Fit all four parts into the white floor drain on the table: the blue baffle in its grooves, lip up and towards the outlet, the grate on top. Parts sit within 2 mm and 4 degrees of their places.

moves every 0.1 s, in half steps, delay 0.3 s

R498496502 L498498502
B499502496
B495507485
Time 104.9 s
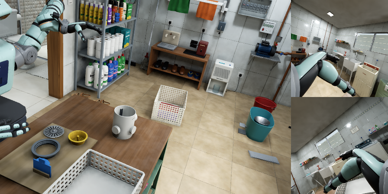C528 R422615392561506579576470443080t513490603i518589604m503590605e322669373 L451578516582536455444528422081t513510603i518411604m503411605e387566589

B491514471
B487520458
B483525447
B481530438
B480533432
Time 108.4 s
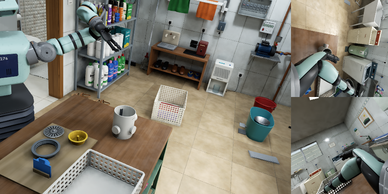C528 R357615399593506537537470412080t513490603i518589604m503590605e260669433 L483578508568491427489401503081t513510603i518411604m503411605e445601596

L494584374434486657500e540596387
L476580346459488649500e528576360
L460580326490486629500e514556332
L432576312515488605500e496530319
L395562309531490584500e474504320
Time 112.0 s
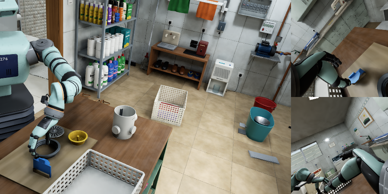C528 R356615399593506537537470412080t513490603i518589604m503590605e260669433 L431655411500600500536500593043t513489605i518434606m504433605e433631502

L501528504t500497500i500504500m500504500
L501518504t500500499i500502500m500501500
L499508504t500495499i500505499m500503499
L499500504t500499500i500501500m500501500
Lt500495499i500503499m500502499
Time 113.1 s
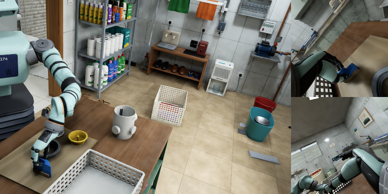C528 R357615399593506537537470412080t513490603i518589604m503590605e260669433 L431666411500600500536500593016t513476604i518448605m504446605e432637503

Lt500496500i500505500m500505500
Lt500496500i500505500m500505500
Lt500496500i500505500m500505500
Lt500496500i500501500m500505500
Lt500497499i500503499m500501499
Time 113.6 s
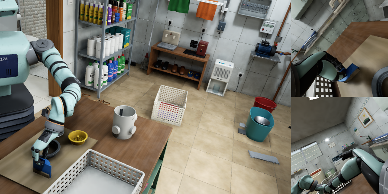C528 R356615399593506537537470412080t513490603i518589604m503590605e260669433 L431666411500600500536500593003t513470604i518454606m504454605e432637503

Lt501492497i499506497m500502498
Lt501487495i499509496m500504497
Lt501487495
Lt501487495i499510496m500505497
hold
Lm501505498
hold
L501494504
L501480504
L503462508
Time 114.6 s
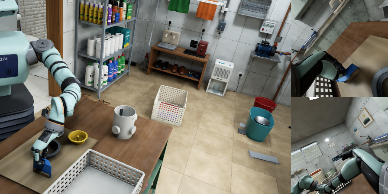C528 R356615399593506537537470412080t513490603i518589604m503590605e260669433 L431666411500600500536500593000t513468604i517456605m504455605e432637503

L516448524
L533442544e527484522
L549444560500502500500e537488535
L559450572500504500500
L564454576500504500500
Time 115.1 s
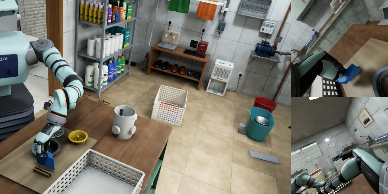C528 R356615399593506537537470412080t513490603i518589604m503590605e260669433 L435656416500600500536500593000t513468604i517456605m504456605e436634506

L564452576502504500500
L564452578502504502500
L564452578500504502500
L564454576500504500500
L564456576502506500500
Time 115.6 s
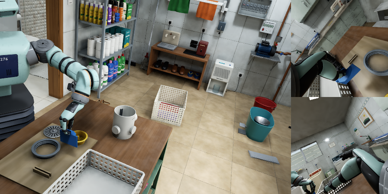C528 R357615399593506537537470412080t513490603i518589604m503590605e260669433 L452643435500600500539500592000t513467604i517456605m504456605e448629521

L564458578
L564462578500504502500
L566468579500506500500
L566476581502506500500
L566484581502506500500
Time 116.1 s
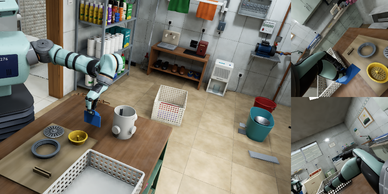C528 R357615399593506537537470412080t513490603i518589604m503590605e260669433 L469632456500600499543501590000t513467604i517456605m504456605e455621535

L568490581500508500500
L568496581500508500500
L566500579502506500500
L559502574502506498500
L552504565502506498500
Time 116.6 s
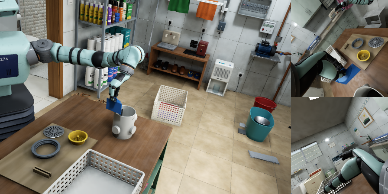C528 R357615399593506537537470412080t513490603i518589604m503590605e260669433 L489629478499600499549501587000t513467604i517456605m504456605e458614546

L535510545502504498500
L516514524
L503510510502502500500
hold
L496498501
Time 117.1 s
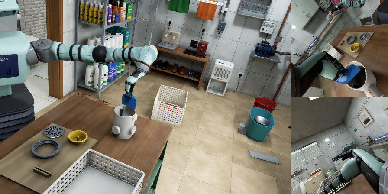C528 R357615399593506537537470412080t513490603i518589604m503590605e260669433 L501632492500600500553500585000t513467604i517456605m504456605e457609548

hold
L496498503
L495504505496502501500
L493512507492504503500
L495516507
L499518506
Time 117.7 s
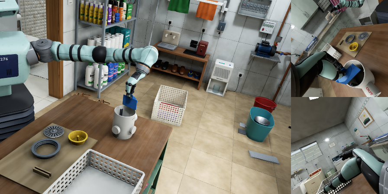C528 R357615399593506537537470412080t513490603i518589604m503590605e260669433 L501633493500600500553500585000t513467604i517456605m504456605e458610548

L499516506
L499512504
hold
L496500503
hold
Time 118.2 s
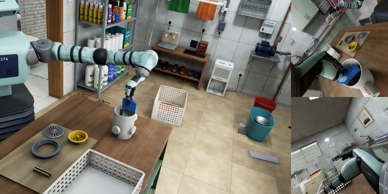C528 R357615399593506537537470412080t513490603i518589604m503590605e260669433 L501638494498600497555503584000t513467604i517456605m504456605e458613551

hold
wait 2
L494496501
L494496499
hold
hold
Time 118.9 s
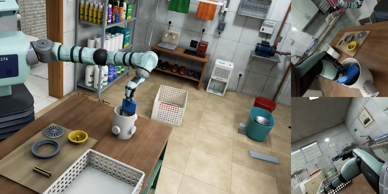C528 R357615399593506537537470412080t513490603i518589604m503590605e260669433 L501639494498600497555503584000t513467604i517456605m504456605e458614551

L496500503498500500500
L497504505
L497504505
L496504503
L496506503
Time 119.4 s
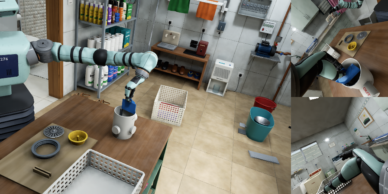C528 R357615399593506537537470412080t513490603i518589604m503590605e260669433 L501639494498600496555504584000t513467604i517456605m504456605e458614552

L496506503
hold
hold
hold
L496510499507500493500e501510492
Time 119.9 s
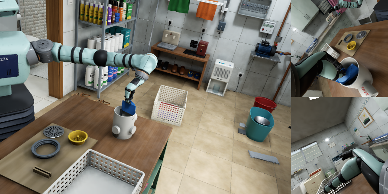C528 R357615399593506537537470412080t513490603i518589604m503590605e260669433 L501641494498600496555504584000t513467604i517456605m504456605e458616552

L495522497516500488500e499514490
L495530497522500487500
L495534497526500484500
L493534497526500482500
L493530497526500482500
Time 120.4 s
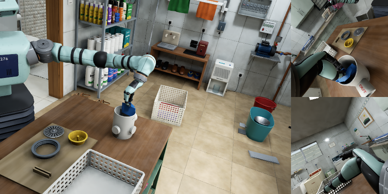C528 R357615399593506537537470412080t513490603i518589604m503590605e260669433 L501646494505600507554491583000t513468604i517456605m504456605e458618552

L493530497526500484500
L495532497522500487500t500487496i500508497
L495532497515500490500
L496530499507500495500
L496524503504500497500
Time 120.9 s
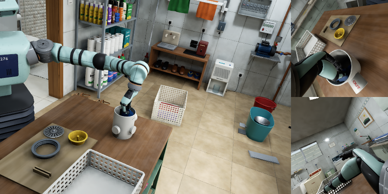C528 R357615399593506537537470412080t513490603i518589604m503590605e260669433 L501656493520593530551464578000t513469605i517457605m504456605e458619549

L498518502
L498508502
hold
Lt501485494i500507497m499503498
hold
